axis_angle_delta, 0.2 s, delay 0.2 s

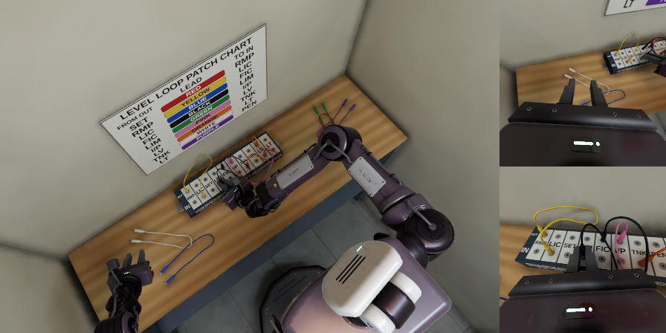R 598 32 76, 84 18 -51, 21 -98 0, 10. L 497 385 237, 67 -24 -70, -34 -94 0, 29. Base. Camera 140 148 1319, 34 -17 -93, -57 -82 -5

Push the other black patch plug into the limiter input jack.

right position: -0.2 -0.1 -1.5; gripper: 0.0
left position: -0.1 0.0 0.0
base: 0.0 0.0 0.0
